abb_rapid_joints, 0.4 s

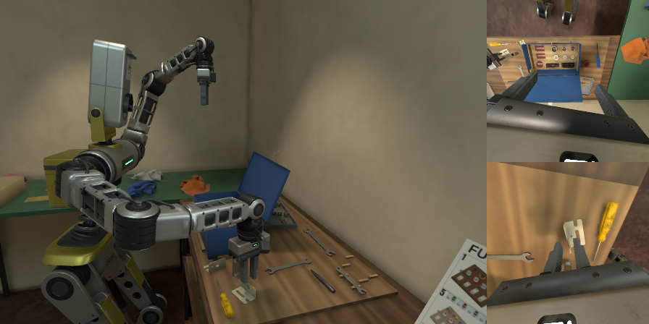R joints 81 46 -87 83 -96 86 92, 510 -268 67, 0 0 -100, -82 -57 0, 22. L joints 165 18 -137 64 -26 115 -150, 360 182 536, 0 0 -100, 0 100 0, 110. Torso joints 398. Base. Camera 445 -959 549, 6 97 -22, 100 -6 2
T_ROB_R: MoveAbsJ [80.7,46.2,-86.5,82.8,-96.0,85.8,92.1], vmax, fine, tool0;
T_ROB_R: g_MoveTo 22.0;
T_ROB_L: MoveAbsJ [165.4,18.0,-136.6,64.0,-25.5,115.0,-150.1], vmax, fine, tool0;
T_ROB_L: g_MoveTo 110.0;
Set_torso [398.2];
Set_base [0.0,0.0,0.0];

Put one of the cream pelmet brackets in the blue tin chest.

T_ROB_R: MoveAbsJ [78.3,45.6,-87.2,81.6,-97.3,83.2,91.8], vmax, fine, tool0;
